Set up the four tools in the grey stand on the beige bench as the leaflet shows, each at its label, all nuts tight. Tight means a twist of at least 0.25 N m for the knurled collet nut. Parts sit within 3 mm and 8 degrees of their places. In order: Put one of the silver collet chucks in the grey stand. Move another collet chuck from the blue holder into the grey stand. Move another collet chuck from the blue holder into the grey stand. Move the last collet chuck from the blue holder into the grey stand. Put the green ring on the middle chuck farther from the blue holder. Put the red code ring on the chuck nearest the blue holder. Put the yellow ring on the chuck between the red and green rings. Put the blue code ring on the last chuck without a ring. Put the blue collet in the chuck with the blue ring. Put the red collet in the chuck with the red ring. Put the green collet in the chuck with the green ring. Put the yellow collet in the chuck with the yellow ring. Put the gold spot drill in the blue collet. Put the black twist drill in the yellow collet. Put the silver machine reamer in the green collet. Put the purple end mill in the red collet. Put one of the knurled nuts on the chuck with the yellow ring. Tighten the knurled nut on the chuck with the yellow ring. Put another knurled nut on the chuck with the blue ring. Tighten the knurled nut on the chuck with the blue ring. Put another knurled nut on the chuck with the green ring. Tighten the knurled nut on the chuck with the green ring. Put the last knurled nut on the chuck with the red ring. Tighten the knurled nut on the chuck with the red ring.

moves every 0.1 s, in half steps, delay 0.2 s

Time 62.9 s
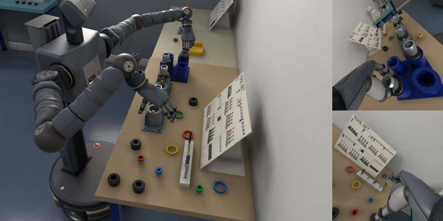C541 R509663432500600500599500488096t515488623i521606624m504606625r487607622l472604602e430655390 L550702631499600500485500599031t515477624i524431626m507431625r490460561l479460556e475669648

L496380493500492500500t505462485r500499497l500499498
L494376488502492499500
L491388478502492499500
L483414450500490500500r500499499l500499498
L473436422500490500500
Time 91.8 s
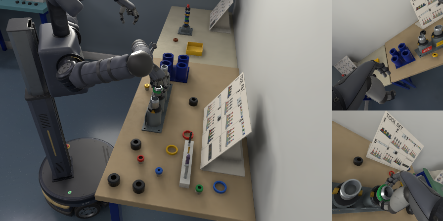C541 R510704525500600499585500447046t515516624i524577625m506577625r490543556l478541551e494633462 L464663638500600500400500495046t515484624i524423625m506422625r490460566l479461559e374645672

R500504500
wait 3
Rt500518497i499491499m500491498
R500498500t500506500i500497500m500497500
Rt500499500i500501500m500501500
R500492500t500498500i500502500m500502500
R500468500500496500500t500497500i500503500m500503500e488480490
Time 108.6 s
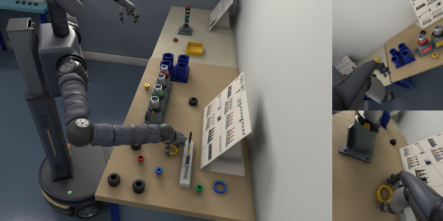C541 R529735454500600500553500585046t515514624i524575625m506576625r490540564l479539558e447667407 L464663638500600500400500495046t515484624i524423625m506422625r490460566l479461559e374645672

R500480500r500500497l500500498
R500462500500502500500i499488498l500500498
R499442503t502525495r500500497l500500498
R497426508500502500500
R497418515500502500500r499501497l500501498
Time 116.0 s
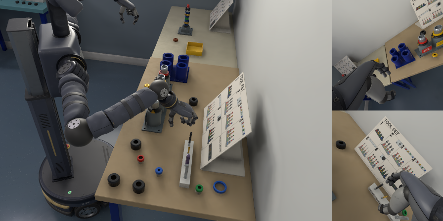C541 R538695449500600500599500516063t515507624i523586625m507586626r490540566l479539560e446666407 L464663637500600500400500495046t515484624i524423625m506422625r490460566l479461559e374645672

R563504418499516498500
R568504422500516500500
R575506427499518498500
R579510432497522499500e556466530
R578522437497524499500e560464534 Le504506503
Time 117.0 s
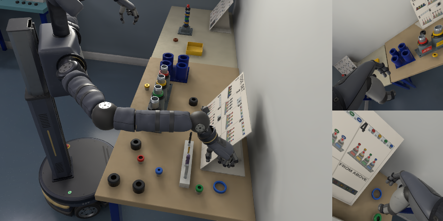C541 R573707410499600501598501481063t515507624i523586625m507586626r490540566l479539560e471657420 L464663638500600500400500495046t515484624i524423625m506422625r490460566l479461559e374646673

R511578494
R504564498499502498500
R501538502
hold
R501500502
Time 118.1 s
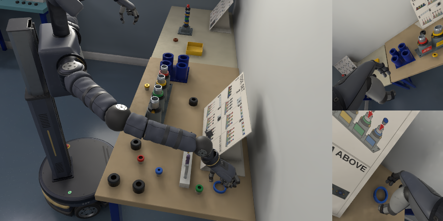C541 R577730407500600500598500479063t515507624i523586625m507586626r490540566l479539560e476665425 L464663638500600500400500495046t515484624i524423625m506422625r490460566l479461559e374646673

R500518500
hold
R500500500
hold
Rt500504500i500496500m500496500
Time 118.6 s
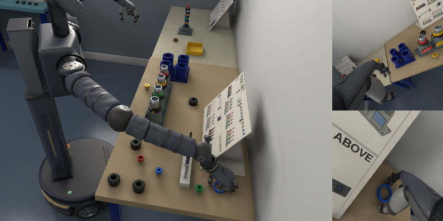C541 R577735407500600500598500479063t515507624i523586625m507586626r490540566l479539560e478666426 L464663638500600500400500495046t515484624i524423625m506422625r490460566l479461559e374646673

Rt500505500m500495500
Rt500505500i500495500m500495500
Rt500504500i500495500m500495500
Rt500504500i500495500m500494500
Rt500504500i500495500m500494500
Rt500499500i500495500m500494500
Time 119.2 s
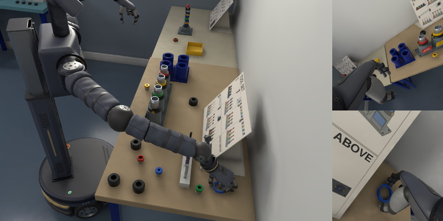C541 R577735407500600500598500479051t515513624i523580626m506580626r490540566l479539560e478666426 L464663638500600500400500495046t515484624i524423625m506422625r490460566l479461559e374646673

Rt500503500i500499500m500498499
Rt501513498i500496499m500495498r500500498l500501498
Rt501524496i500493498m500492497r500500497l501500497
R500498500t501525495i499490498m499489497l501500497
R500496500i499488498m499487496r500500497l501500497
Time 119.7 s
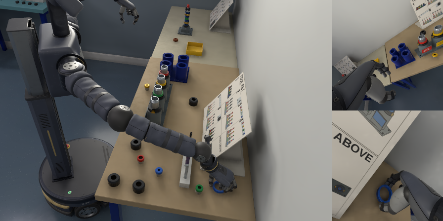C541 R577735407500600500598500479047t515514624i524577625m507576625r490540565l479539559e478666426 L464663638500600500400500495046t515484624i524423625m506422625r490460566l479461559e374646673

R500488500500498500500r500500497
R500468500500494500500t502523496m500487497r500500497l500500498
R500446500500488500500m500488497r500500497l500500498
R498428501500484500500
R499416503500482500500t502524495r500501497l500501498
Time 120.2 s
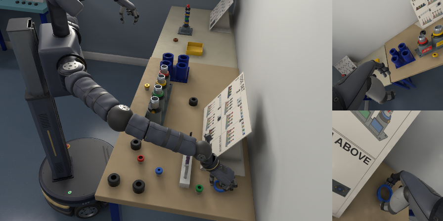C541 R577730406500600500598500482046t515515624i524576625m506576625r490540561l479539555e477664425 L464663638500600500400500495046t515484624i524423625m506422625r490460566l479461559e374646673

R495412507500482500500
R490412512500482500500
R485414519500480500500r499501499l500501499
R478420527500480500500e481470485
R471428540501482502500e470478482
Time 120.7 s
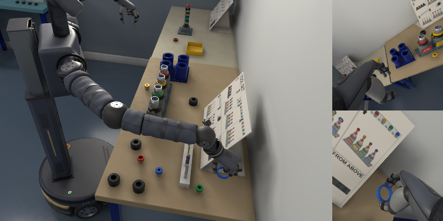C541 R576707408500600500600500499045t515515624i524576625m506576625r491541557l479540552e473658422 L464663638500600500400500495046t515484624i524423625m506422625r490460566l479461559e374646673

R464438548501480502500r500501499l500501499e468490478
R460452553500474500500
R457464556500468500500
R451476566501464502500
R444486574501464502500
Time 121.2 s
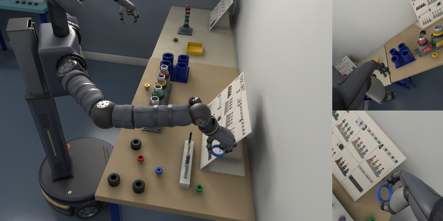C541 R565689422501600499597499524045t515515624i524576625m506576625r490542556l478542551e464655416 L464663638500600500400500495046t515484624i524423625m506422625r490460566l479461559e374646673

R439492581503468501500
R436498585503470501500
R434502586501472502500
R437504587501472502500
R437504587501472502500
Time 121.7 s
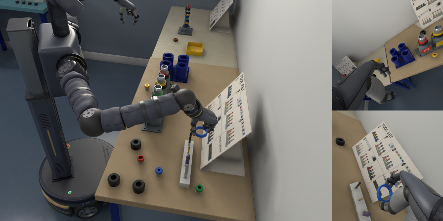C541 R549687444501600499586500552045t515515624i524576625m506576625r490542556l478542551e455660411 L464663638500600500400500495046t515484624i524423625m506422625r490460566l479461559e374646673

R435504588501474502500
R434504586501474502500
R434504586504472503500
R437504587504472503500
R437502587501472502500
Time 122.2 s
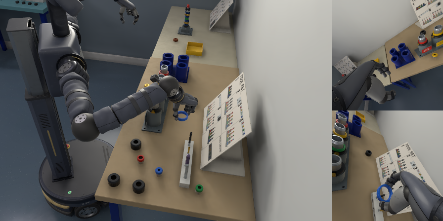C541 R533688465501600499572500570045t515515624i524576625m506576625r490542556l478542551e451662409 L464663638500600500400500495046t515484624i524423625m506422625r490460566l479461559e374646673

R435502588501472502500
R436504585501474502500
R435502583501474502500
R439504579503474501500
R456518559502478499500e515486508 Le500502500
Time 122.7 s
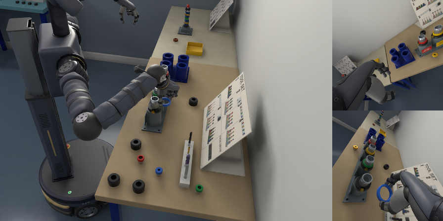C541 R515689489500600499551501586045t515515624i524576625m506576625r490542556l478542551e455661410 L464663638500600500400500495046t515484624i524423625m506422625r490460566l479461559e374646673

R475526533500484500500
R489518514
R497508504501498502500
hold
hold
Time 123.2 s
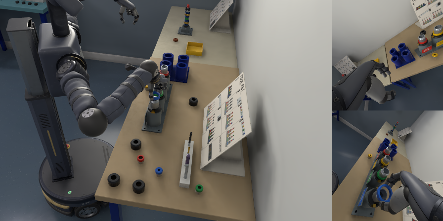C541 R507693500500600499538500593045t515515624i524576625m506576625r490542556l478542551e457659412 L464663638500600500400500495046t515484624i524423625m506422625r490460566l479461559e374646673

R502506499
R504514495
R503526496
R502538499
R500548500
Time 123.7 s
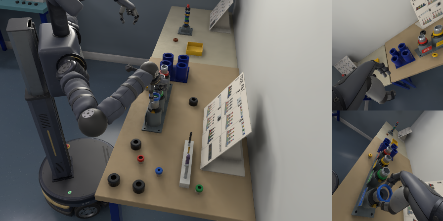C541 R507695500500600500538500592045t515515624i524576625m506576625r490542556l478542551e457659411 L464663638500600500400500495046t515484624i524423625m506422625r490460566l479461559e374646673

R500548500
R499536498
R499522498
hold
hold
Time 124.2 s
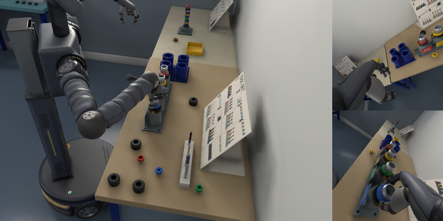C541 R507706499500600500538500592045t515515624i524576625m506576625r490542556l478542551e456661411 L464663638500600500400500495046t515484624i524423625m506422625r490460566l479461559e374646673

hold
Rt501512499i499494500m500494499
R500498500t499500500i500499500m500499500
R500496500t500498500i500501500m500501500
R500492500t500498500i500503500m500503500
R500470500t500497500i500504500m500504500
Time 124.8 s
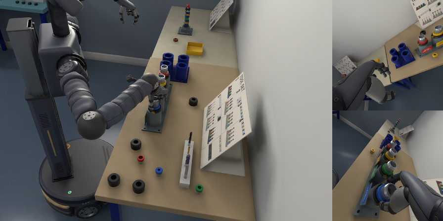C541 R507707499500600500538500592049t515513624i524578625m506577626r490542556l478542551e456661411 L464663638500600500400500495046t515484624i524423625m506422625r490460566l479461559e374646673

R500446500t500493500i500508500m500508500r500499502l500499501
R499430498t500495500i500506500r500497503l501497503
R499424494r500499506l500499504
R503436471r500499504l500499503
R506458447r500500503l500501504
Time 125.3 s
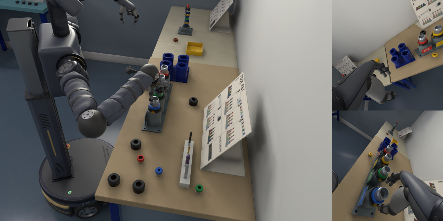C541 R507692499500600500538500592063t515507624i524585625m506585626r490540560l478540554e457659411 L464663638500600500400500495046t515484624i524423625m506422625r490460566l479461559e374646673

R506494425r500500502
R507526413t500501500r500500502
R508542410r500500502l500500502e443540482
R508544412r500500502e448540486
R508542412r500500502e454536490
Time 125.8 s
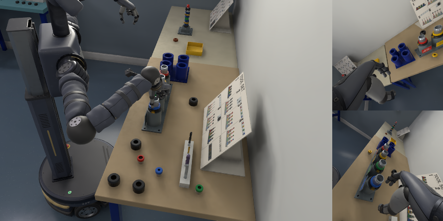C541 R509692479500600500538500592063t515508624i524586625m506586626r490540564l478540558e445666407 L464663637500600500400500495046t515484624i524423625m506422625r490460566l479461559e374646673

R508542410l501499501
R508546410
R508544412
R508544412
R508544410
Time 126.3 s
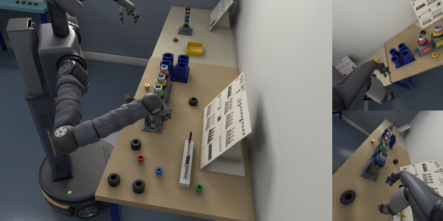C541 R511704454500600500538500592062t515508624i524586625m506586626r490540566l479539560e433674405 L464663638500600500400500495046t515484624i524423625m506422625r490460566l479461559e374646673

R508542410e487514500
R508542412
R508544412
R507544418
R505546441
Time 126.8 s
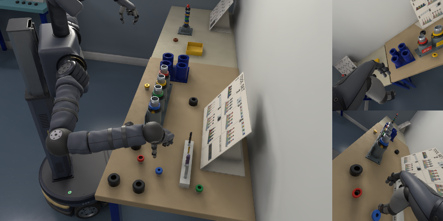C541 R513716430500600500538500592062t515508624i524586625m506586626r490540566l479539560e430676404 L464663638500600500400500495046t515484624i524423625m506422625r490460566l479461559e374646673

R502544465
R501528484
hold
hold
hold
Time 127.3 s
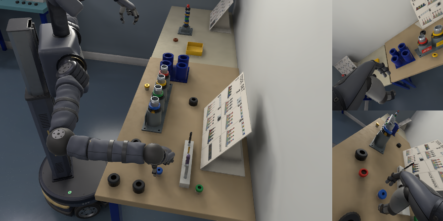C541 R514725421500600500538500593062t515508624i524586625m506586626r490540566l479539560e430675404 L464663638500600500400500495046t515484624i524423625m506422625r490460566l479461559e374646673

R501512502t500508500i500492500m500491500
R501524502t500503500i500499500m500498500
R500526500t500511500i500495500m500495499r500501498l500500498e503506501
R500524500t500504500i500495500m500495500r500501500l500499500e501510502
R500514500t500504500i500495500m500495500r500500501e503506501
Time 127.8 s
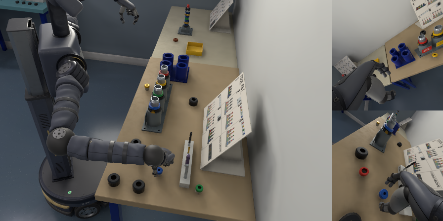C541 R514729421500600500538500593053t515513624i524582625m506581625r490540565l479539559e431675404 L464663638500600500400500495046t515484624i524423625m506422625r490460566l479461559e374646673

Ri500499500m500499500l500500501
R500500500t500510499i500495500m500496499r500500499l500501499
Rt500501500i500498500m500499500r499500500l500501500
Rt500505499i500496499m500496499r500500499l500500499
Rt500503500i500495500m500496500r500500501l500500501
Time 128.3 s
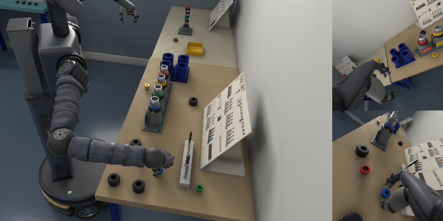C541 R514730421500600500538500592037t515522624i524575626m506575625r490540565l479539559e431676405 L464663638500600500400500495046t515484624i524423625m506422625r490460566l479461559e374646673

Rt500503500
Rt500502501m500496501
Rt500503500i500495500m500496500
Rt500504500i500495500m500496500
Rt500505500i500495500m500495500
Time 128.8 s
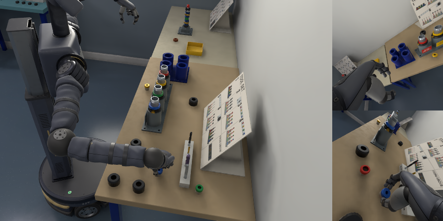C541 R514731421500600500538500592029t515525625i524569626m506569625r490540566l478539560e431676405 L464663638500600500400500495046t515484624i524423625m506422625r490460566l479461559e374646673

Rt500499500i500494500
Rt500503499i500498499m500499499
Rt500509498i499497499m500498499r500500498l501500498
Rt501515496i499496498m500497498r500500497
Rm500495498l501500497
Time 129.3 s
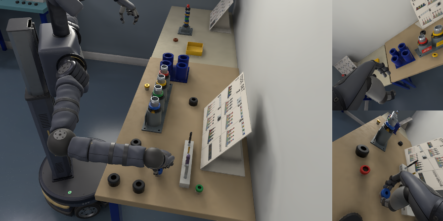C541 R514731421500600500538500592025t515526624i524565625m506567625r490540566l479539559e431676405 L464663638500600500400500495046t515484624i524423625m506422625r490460566l479461559e374646673

Rt501513497i499493498m500494498r500500497
R500496500r500500497l501500497
R501488502r500500497
R499472512r500500497l500500498
R497456524r500500497l500500498
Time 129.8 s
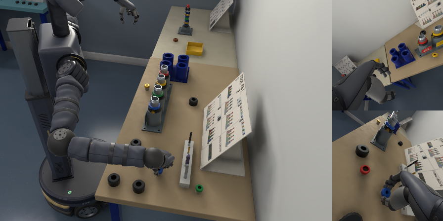C541 R514730421500600500538500592023t515528624i524565625m506567625r490540561l479539555e431676405 L464663637500600500400500495046t515484624i524423625m506422625r490460566l479461559e374646673

R495448550
R493446573r500501498l500501498
R491444583
R491444586
R491446586r499501499l500501499e514498502
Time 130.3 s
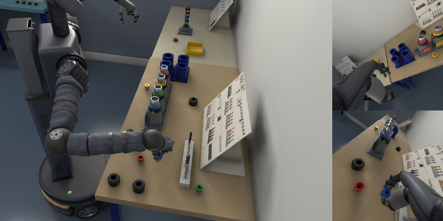C541 R513715438500600499538501592023t515528624i524565625m506567625r490541558l479540552e429675404 L464663638500600500400500495046t515484624i524423625m506422625r490460566l479461559e374646673

R492446585
R492446585
R492446588r500501499l500501499
R491446586
R492446585
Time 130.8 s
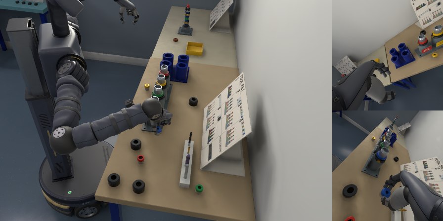C541 R510700462500600499538501592023t515528624i524565625m506567625r490542556l478542551e435672405 L464663638500600500400500495046t515484624i524423625m506422625r490460566l479461559e374646673

R492446585
R492446585
R491446586
R491448586
R491466583
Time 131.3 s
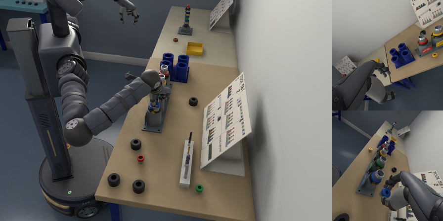C541 R508687483500600499538501592023t515528624i524565625m506567625r490542556l478542551e448664408 L464663637500600500400500495046t515484624i524423625m506422625r490460566l479461559e374646673

R493488578
R494522553
R496544522
R497534504
hold
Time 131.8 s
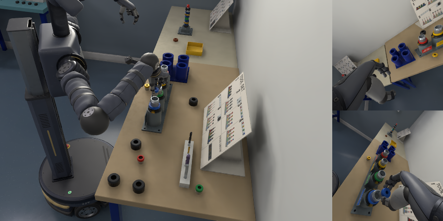C541 R507688500500600499538501593023t515528624i524565625m506567625r490542556l478542551e458658412 L464664638500600500400500495046t515484624i524423625m506422625r490460566l479461559e374646673

R500500500
hold
hold
R500504500
R500510500
